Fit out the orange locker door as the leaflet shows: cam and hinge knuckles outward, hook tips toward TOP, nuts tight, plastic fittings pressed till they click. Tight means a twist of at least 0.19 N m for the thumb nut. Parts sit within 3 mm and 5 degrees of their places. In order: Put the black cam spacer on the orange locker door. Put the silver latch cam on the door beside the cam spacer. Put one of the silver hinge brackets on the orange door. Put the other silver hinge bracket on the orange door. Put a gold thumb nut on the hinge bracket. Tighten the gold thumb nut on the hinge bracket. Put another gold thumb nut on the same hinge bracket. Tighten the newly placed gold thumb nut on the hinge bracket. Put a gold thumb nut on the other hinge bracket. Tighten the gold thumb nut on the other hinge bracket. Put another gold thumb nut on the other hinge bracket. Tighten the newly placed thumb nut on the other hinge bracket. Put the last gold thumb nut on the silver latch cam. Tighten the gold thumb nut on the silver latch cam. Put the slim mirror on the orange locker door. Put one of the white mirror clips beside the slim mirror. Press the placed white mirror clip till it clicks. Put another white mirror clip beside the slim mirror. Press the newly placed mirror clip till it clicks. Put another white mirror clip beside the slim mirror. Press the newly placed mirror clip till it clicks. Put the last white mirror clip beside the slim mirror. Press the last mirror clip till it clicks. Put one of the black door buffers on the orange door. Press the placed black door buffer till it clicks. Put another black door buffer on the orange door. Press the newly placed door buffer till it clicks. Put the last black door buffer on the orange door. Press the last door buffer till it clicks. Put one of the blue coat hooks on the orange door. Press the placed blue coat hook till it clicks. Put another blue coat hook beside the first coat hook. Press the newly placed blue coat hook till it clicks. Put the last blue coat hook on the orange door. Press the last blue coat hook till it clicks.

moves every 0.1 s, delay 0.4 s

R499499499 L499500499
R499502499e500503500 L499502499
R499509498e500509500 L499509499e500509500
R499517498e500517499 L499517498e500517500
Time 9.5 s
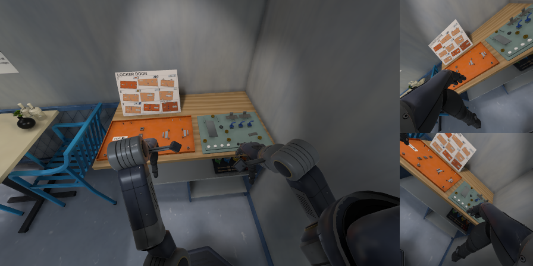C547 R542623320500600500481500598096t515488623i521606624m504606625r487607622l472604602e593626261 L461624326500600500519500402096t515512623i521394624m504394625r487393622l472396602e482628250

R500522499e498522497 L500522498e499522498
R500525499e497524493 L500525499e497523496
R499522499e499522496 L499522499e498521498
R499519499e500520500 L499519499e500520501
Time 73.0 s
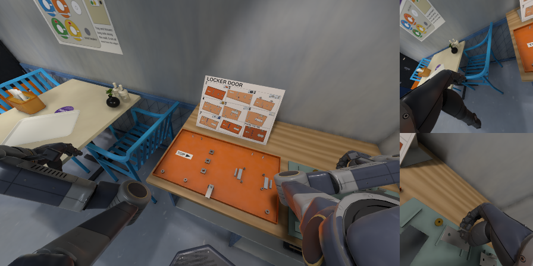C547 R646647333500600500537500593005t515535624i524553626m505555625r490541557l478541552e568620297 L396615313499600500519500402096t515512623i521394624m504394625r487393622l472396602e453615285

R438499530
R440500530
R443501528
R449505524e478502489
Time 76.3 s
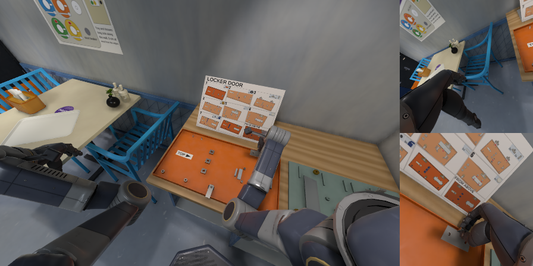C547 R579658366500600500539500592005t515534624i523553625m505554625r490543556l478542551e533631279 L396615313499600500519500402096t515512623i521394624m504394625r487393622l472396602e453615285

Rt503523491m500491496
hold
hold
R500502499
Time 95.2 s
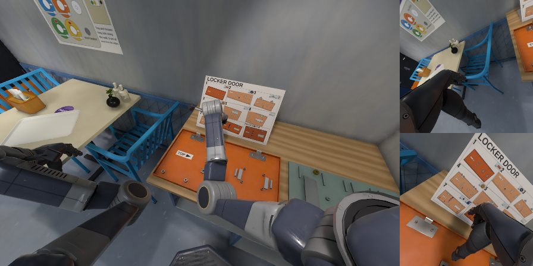C547 R522643388500600500539500592063t515494624i515600626m506543575r490541566l479539560e515617289 L396615313499600500519500402096t515512623i521394624m504394625r487393622l472396602e453615285

R551487478t500513500i500490500e509508497
R559491474t500511500i500490500
R563495471t500508500i500489500
R565498471t500502499i500495499m500500499
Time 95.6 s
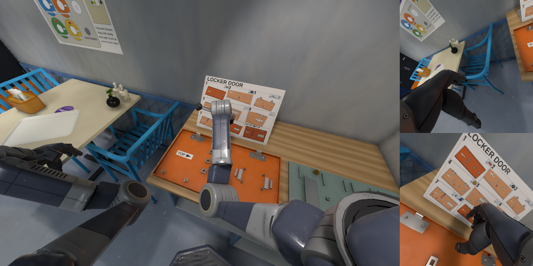C547 R531640384500600501539499592042t515509624i515587626m506543575r490541566l479539560e516618288 L396615313499600500519500402096t515512623i521394624m504394625r487393622l472396602e453615285

R566499471t500498500i500497500
R566500470t500501499i500495499
R565500470t501511498i501487497m500500498r500500498l500501498e520501510
R565500471t500502500i500499500m500501500r500499500l500501500
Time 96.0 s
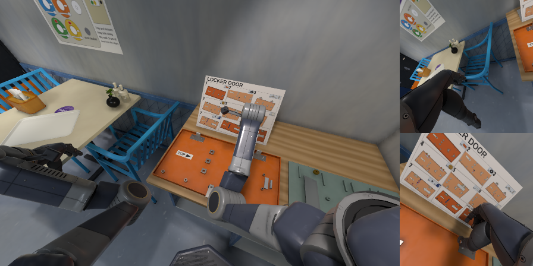C547 R561636371500600501539499592021t515522624i515573626m506543574r490541566l479539560e524624286 L396615313499600500519500402096t515512623i521394624m504394625r487393622l472396602e453615285

R565499471t500505499i500495499m500501500r500500499l500500499
R565500471t499496501i499506501m500500502r500500501l500500501
R564502471t500497501m500500501
R559510473500499499500
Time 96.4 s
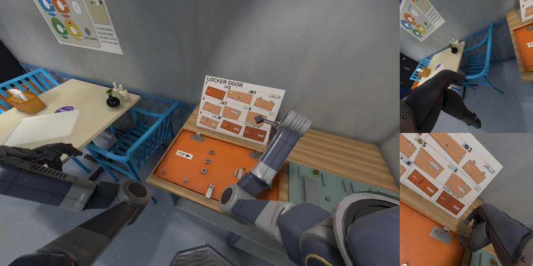C547 R586637360500600501539500592013t515526623i516565624m506543573r490541565l478539559e531626288 L396615313499600500519500402096t515512623i521394624m504394625r487393622l472396602e453615285

R553519476e528496506
R543528480
R534533483
R527534486
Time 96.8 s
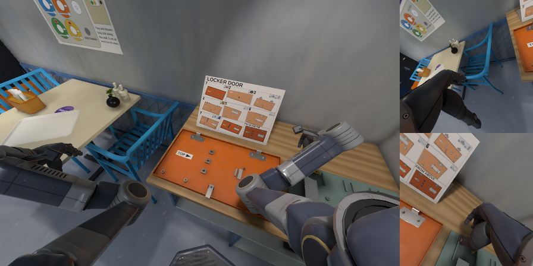C547 R615638347500600501539500592018t515524624i515570625m506543574r490540566l478539559e545624295 L396615313499600500519500402096t515512623i521394624m504394625r487393622l472396602e453615285

R522531489
R515526492
R508521495
R503516498
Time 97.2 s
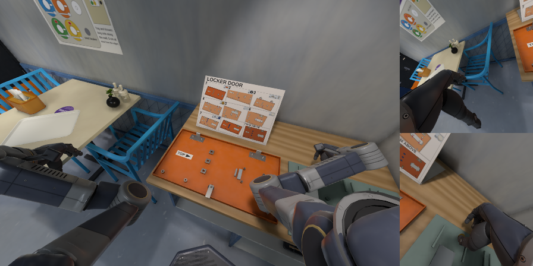C547 R635653339500600500538500593020t515523624i515571625m506543574r490540566l478539560e557624295 L396615313499600500519500402096t515512623i521394624m504394625r487393622l472396602e453615285

R500510499
R499504499500500500500
hold
hold
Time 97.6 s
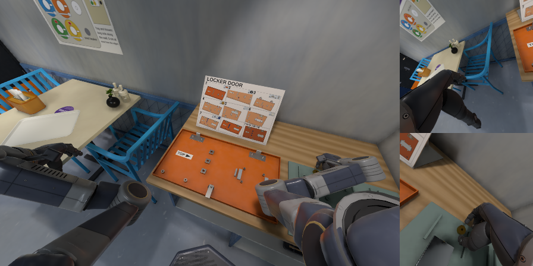C547 R639663337500600500538500593020t515523624i515571625m506543574r490540566l478539560e560626292 L396615313499600500519500402096t515512623i521394624m504394625r487393622l472396602e453615285

hold
hold
R499499499
R498499499
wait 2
Rt500502500
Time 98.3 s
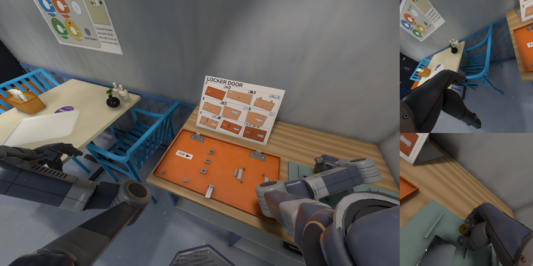C547 R639664337500600500538500593020t515523624i515571625m506543574r490540566l478539560e560626292 L396615313499600500519500402096t515512623i521394624m504394625r487393622l472396602e453615285

R499500500t500506500i500491500
hold
Rt500505500i500496500
Rt500504500i500499500
Rt500504499i500496499
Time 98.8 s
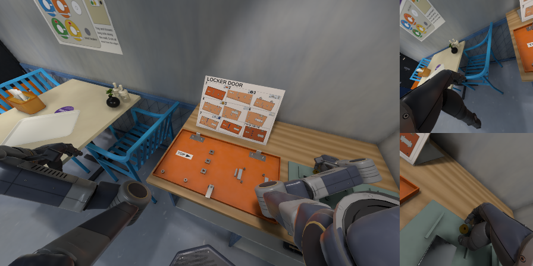C547 R639664337500600500538500593019t515524624i515571625m506543574r490540566l478539560e559626292 L396615313499600500519500402096t515512623i521394624m504394625r487393622l472396602e453615285

Rt501508497i502489497m500500497r500500497l501500498
Rt501512496i502485495
R500498499i502487496m500500497r500500497l501500497
R499493499t502513497m500500497r500500497
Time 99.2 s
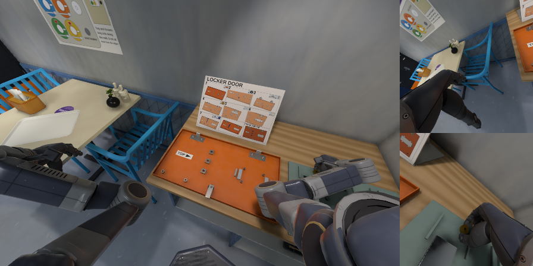C547 R639665337500600500538500593011t515529625i515565625m506543574r490540566l478539560e559626292 L396615313499600500519500402096t515512623i521394624m504394625r487393622l472396602e453615285

R497487500m500500497r500500497l501500498
R487482504500499500500m500500497r500500497l500500498e492498505
R475479509500496500500m500500497r500500497l500500498e486499503
R461477514500491500500e482502499
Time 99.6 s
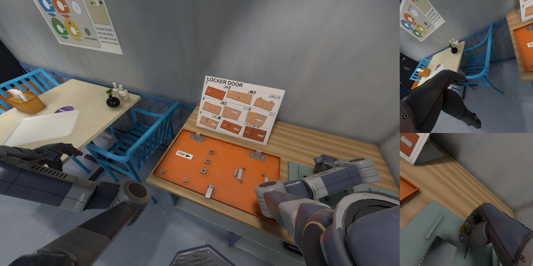C547 R639664337500600500538500593009t515529624i515562625m506544570r490540562l479540556e559626292 L396615313499600500519500402096t515512623i521394624m504394625r487393622l472396602e453615285

R452478518500486500500t501513496m500500497r500501497l500501498e481503497
R449484519500478500500e486502497
R450492518500470501500m500500497l500501498e493501499
R453498517500467501500e497500501
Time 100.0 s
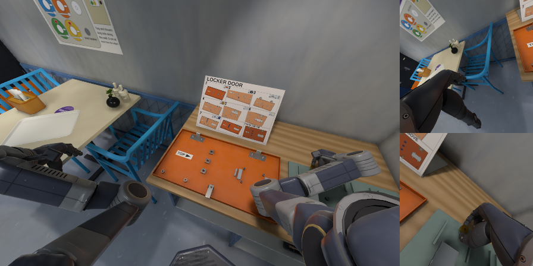C547 R628655341500600500531500595009t515529624i515563625m506544567r490540559l479540554e554626293 L396615313499600500519500402096t515512623i521394624m504394625r487393622l472396602e453615285

R455499518500467500500m500501498r499501499l500501499
R455500518500468500500
R455501517500470501500
R455503516500476501500
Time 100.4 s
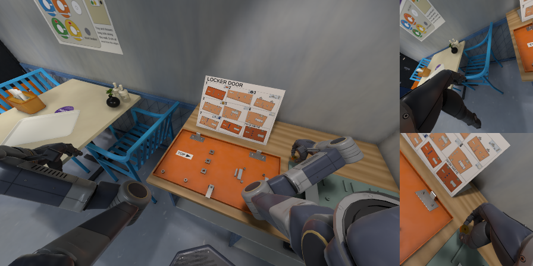C547 R606650350500600500491500600009t515530624i515563625m506544563r491541557l478541552e549627292 L396615313499600500519500402096t515512623i521394624m504394625r487393622l472396602e453615285

R457506516500482501500
R461508514500489500500
R467509512501494500500
R478513507e490501496
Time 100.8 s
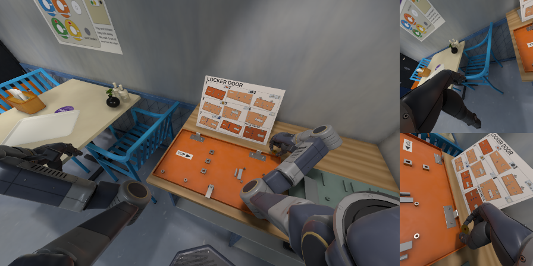C547 R586651358500600500449500586009t515530624i515563625m506545562r490542556l478542551e548626292 L396615313499600500519500402096t515512623i521394624m504394625r487393622l472396602e453615285

R489515503500499501500
R496512501
R499508500
R500504499
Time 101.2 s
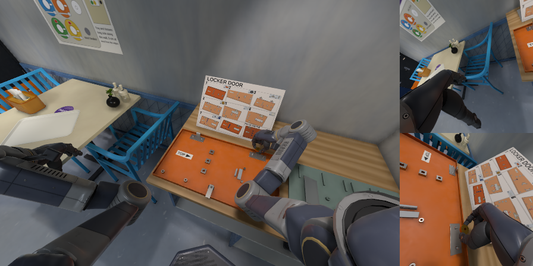C547 R573655363500600500439500579009t515530624i515563625m506545562r490542556l478542551e544627291 L396615313499600500519500402096t515512623i521394624m504394625r487393622l472396602e453615285

hold
hold
hold
hold
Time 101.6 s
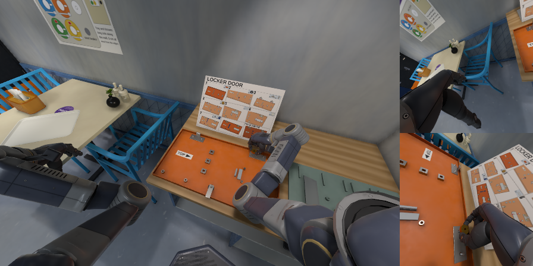C547 R571661364500600500439500579009t515530624i515563625m506545562r490542556l478542551e543627289 L396615313499600500519500402096t515512623i521394624m504394625r487393622l472396602e453615285

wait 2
R500501499
R500502499t503513497r500501500
R500503499
R500504499
R500503499
R500502499
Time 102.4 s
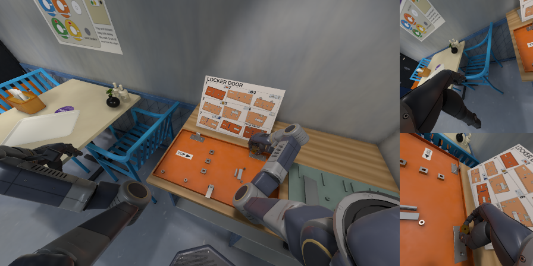C547 R571661364500600500439500579009t515530624i515563625m506545562r490542556l478542551e543628289 L396615313499600500519500402096t515512623i521394624m504394625r487393622l472396602e453615285

hold
hold
hold
R500501499
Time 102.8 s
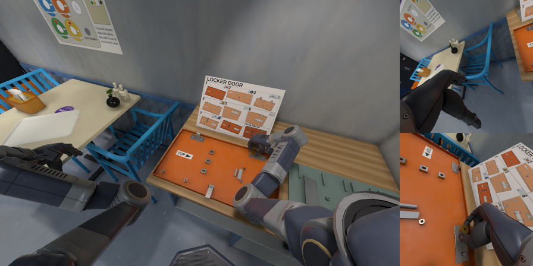C547 R571663364499600500439500579010t516530624i515563625m506545562r490543556l478542551e543628289 L396615313499600500519500402096t515512623i521394624m504394625r487393622l472396602e453615285

R500503499
R500503499
R500502498500503499500
R499501498500523499500
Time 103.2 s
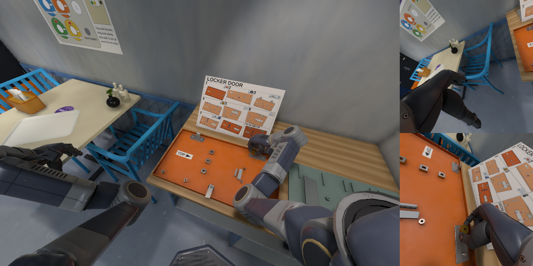C547 R571663364499600500439500579009t516530624i515563625m506545562r490543556l478542551e543628289 L396615313499600500519500402096t515512623i521394624m504394625r487393622l472396602e453615285

R499500499500544500500t501512496
R500500499500552500500
R500500499500553500500e476506473
R500500499500552500500
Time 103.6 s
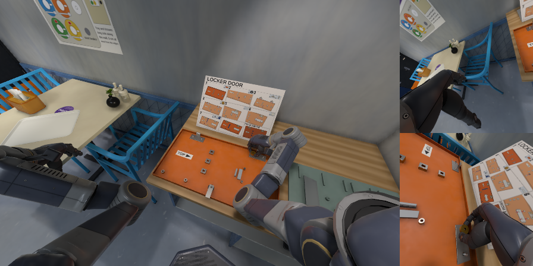C547 R571664364500600500440500580009t516530624i515563625m506545562r490543556l478542551e542628288 L396615313499600500519500402096t515512623i521394624m504394625r487393622l472396602e453615285

R500500499500550499500e474494493
R500499499501535499500
R500499499501515499500
hold
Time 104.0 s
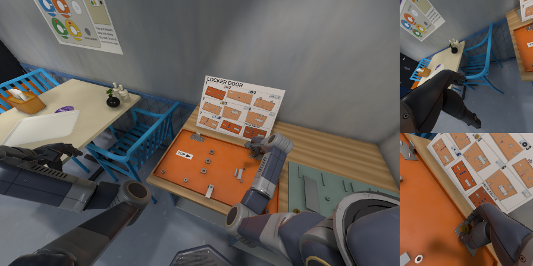C547 R571664364500600499518501598009t514530624i515564625m506545562r490543556l478542551e531633273 L396615313499600500519500402096t515512623i521394624m504394625r487393622l472396602e453615285

hold
hold
hold
R500500499
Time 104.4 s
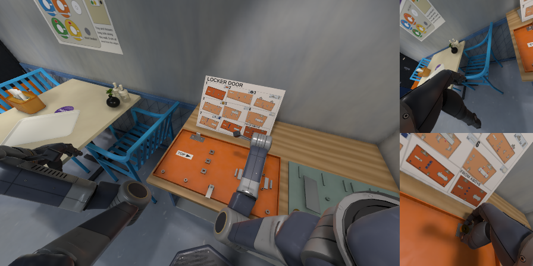C547 R571664364500600501556499583009t514530624i515563625m506545562r490543556l478542551e527631272 L396615313499600500519500402096t515512623i521394624m504394625r487393622l472396602e453615285

R501501499
hold
Rt504512497
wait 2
Rt501508498i501492498
Rt500502500i500498500
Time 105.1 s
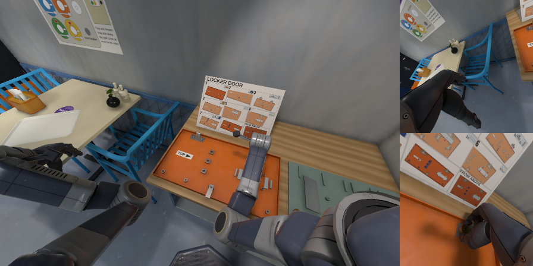C547 R571665364501600500556499583009t515530624i515563625m506545562r490543556l478542551e526631272 L396615313499600500519500402096t515512623i521394624m504394625r487393622l472396602e453615285

Rt499499500i500501500
Rt500498500i500502500
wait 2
R500498499
R500495499
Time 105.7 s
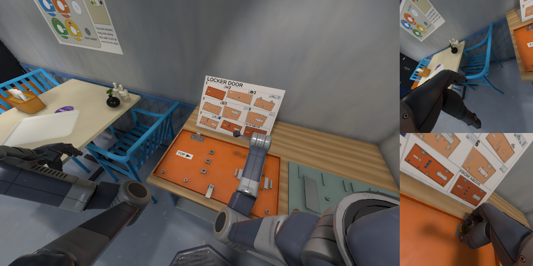C547 R571665364501600500556499583012t515528624i515565625m506545562r490543556l478542551e527631272 L396615313499600500519500402096t515512623i521394624m504394625r487393622l472396602e453615285

R500491499
R501488498
R501488498
R501493499t500499500i500501500m500499505r500499502l500499501
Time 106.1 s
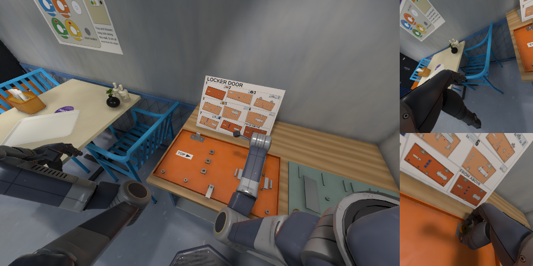C547 R571665364501600500556500583013t515527624i515566625m506545562r490543556l478542551e526631272 L396615313499600500519500402096t515512623i521394624m504394625r487393622l472396602e453615285

R501497499m500499506r500498506l501498505
Rt500498500i500502500r500500505l500499504
Rm500500503r500499503l500499502
R500500499500494501500t500505500i500495500m500500507r500499505l501499505
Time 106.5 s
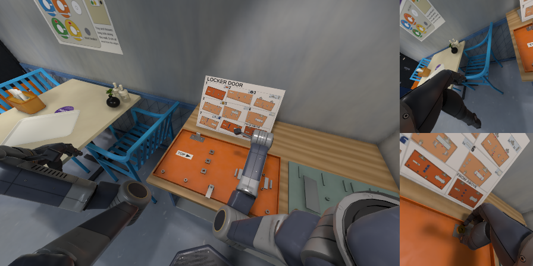C547 R572660364501600500556499583013t515527624i515566625m506545562r490543556l478542551e526631274 L396615313499600500519500402096t515512623i521394624m504394625r487393622l472396602e453615285

R500500500499476501500t500501500i500498500m500500506l501499504
R500499500500460500500t500505499i500495499m500500503r500500502l501500502
R501499499500454500500t500503500i500496500m500500501r500500501l500500501
R501499499500453500500i500497501e517495523
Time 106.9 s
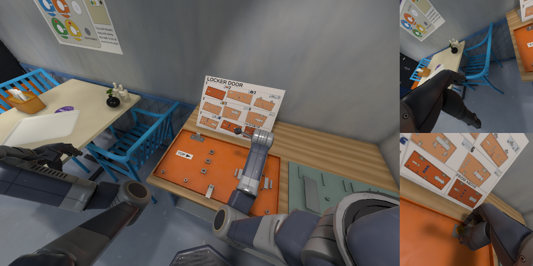C547 R572660364500600500555500584015t515526624i515568625m506543569r490541562l478540556e526631274 L396615313499600500519500402096t515512623i521394624m504394625r487393622l472396602e453615285

R500499500501453500500i500498501
R499499500501453501500t499503500i500496500
R500499499500453501500
R501499499500453500500t500503501
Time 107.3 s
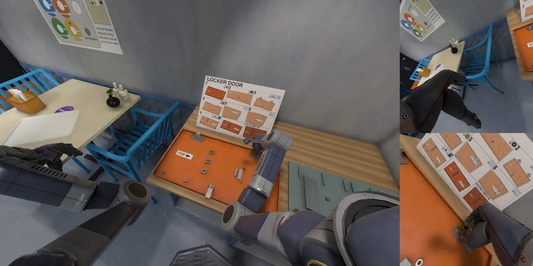C547 R572660364501600499499501600007t515531624i515562625m507543574r490540565l479539559e533632277 L396615313499600500519500402096t515512623i521394624m504394625r487393622l472396602e453615285

R501499499501453500500t501502500i501495499e527480532
R500499499501453500500t500499500i500499500
R499499499500453500500t500501500i500501500
R500501498500459500500
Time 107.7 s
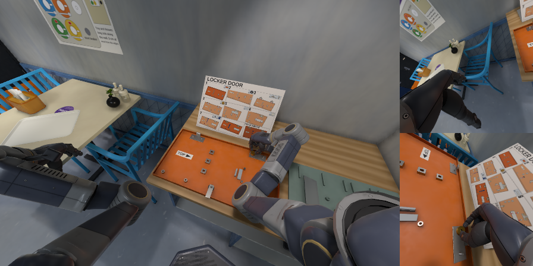C547 R571660364500600499427500568002t515534624i516559625m507543574r490540566l479539560e545625293 L396615313499600500519500402096t515512623i521394624m504394625r487393622l472396602e453615285

R500507498500477500500
R500511498500501500500
R499508498501529500500
R499506498500550500500e468526473
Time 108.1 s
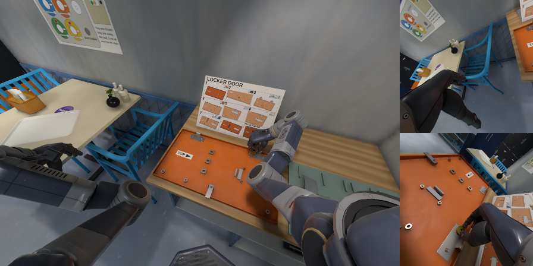C547 R571660364500600500401500512001t515534624i516557625m507543574r490540566l479539560e555618302 L396615313499600500519500402096t515512623i521394624m504394625r487393622l472396602e453615285

R500506499499558500500e462527467
R501506499499559500500e463526462
R501506498499559500500e466523457
R501506497499559500500i499501501e471519455
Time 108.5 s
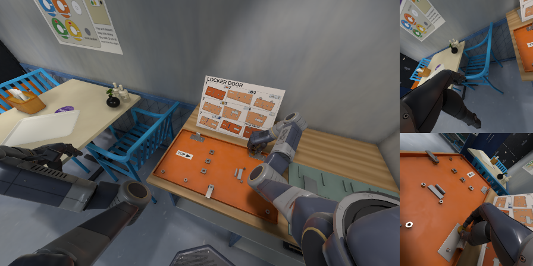C547 R571662364500600501408499539001t514535625i516558625m507543574r490540566l479539560e551621299 L396615313499600500519500402096t515512623i521394624m504394625r487393622l472396602e453615286

R502506497500556500500e477514459
R502506497500553500500t502502500e479508468
R502506497499551500500e475501481
R502506497499551500500t503501500e473494492
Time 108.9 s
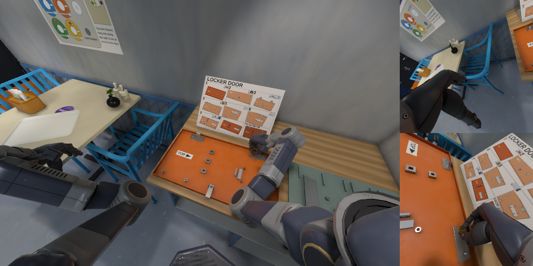C547 R571662365500600500461500592001t514535624i516558625m507543574r490540566l479539560e540629287 L396615314499600500519500402096t515512623i521394624m504394625r487393622l472396602e453615286

R501502498500538500500e479492500
R501497498500518500500
R502495498
Rt499499500
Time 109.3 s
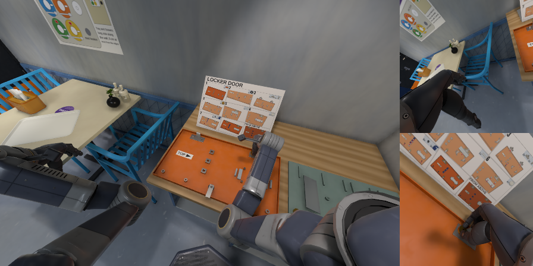C547 R571662365500600500538500592000t514536624i516558626m507543574r490540566l479539560e529632275 L396615314499600500519500402096t515512623i521394624m504394625r487393622l472396602e453615286

hold
hold
R500499499500496500500t499500500
R501500500500478500500
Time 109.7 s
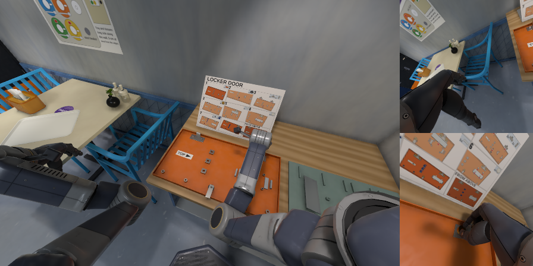C547 R571661364500600500560500580000t517536624i516559626m507543574r490540566l479539560e523629275 L396615313499600500519500402096t515512623i521394624m504394625r487393622l472396602e453615285

R501499500500458500500e527509501
R501499499500449500500
R501500498500447500500
R500500499501446501500
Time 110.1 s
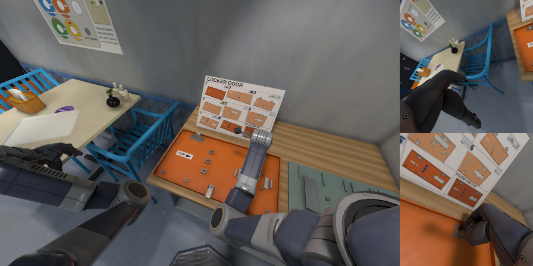C547 R571661364500600500548500588000t515536624i516559626m507543574r490540566l479539560e526630274 L396615313499600500519500402096t515512623i521394624m504394625r487393622l472396602e453615285

R500499500501444501500
R500499500501442500500
R501499499501442500500
R501498499500442501500
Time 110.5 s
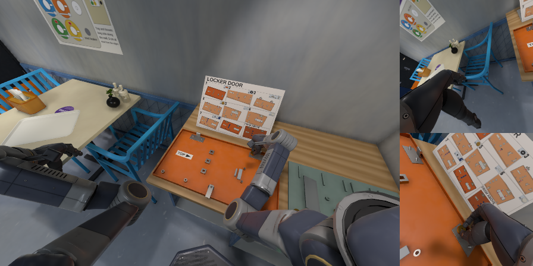C547 R571661364500600499471501596000t515536624i516559626m507543574r490540566l479539560e537631282 L396615313499600500519500402096t515512623i521394624m504394625r487393622l472396602e453615285

R501498499500442501500e533468536
R501502498500458500500
R499508498500482500500
R498508498500511500500
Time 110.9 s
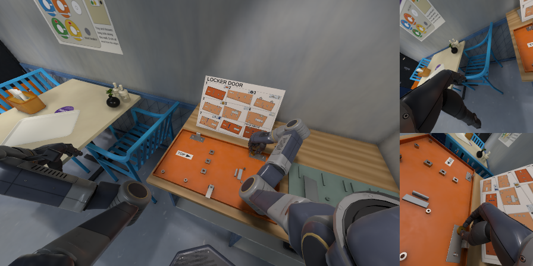C547 R571661364500600500412500548000t515536624i516559626m507543574r490540566l479539560e548624295 L396615313499600500519500402096t515512623i521394624m504394625r487393622l472396602e453615285

R499506498500539500500
R500506498500555500500
R501506498499559500500i500501500
R501506498499560500500e464525459
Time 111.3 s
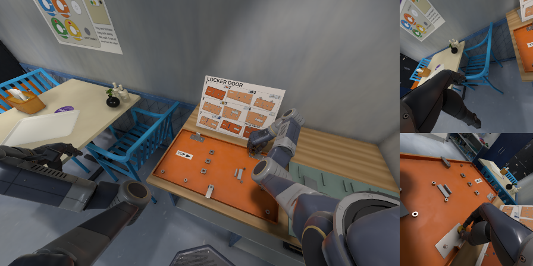C547 R571662364500600500400500502000t515535625i516558626m507543574r490540566l479539560e558615305 L396615313499600500519500402096t515512623i521394624m504394625r487393622l472396602e453615285

R501506498499560499500t502501500i500502500e467521456
R501506497499557500500e474517457
R502506497500554500500t503501500e479512463
R502506497500552500500e481507472
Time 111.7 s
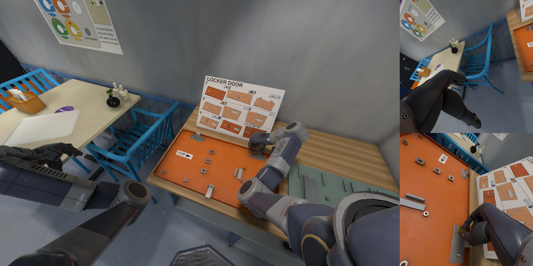C547 R571662365500600500440500580000t513535624i516557625m507543574r490540566l479539560e543628289 L396615314499600500519500402096t515512623i521394624m504394625r487393622l472396602e453615286

R502506497500552500500t503500500
R501504497499548500500t503499500
R501500498499530500500t503499500
R502496499500508499500
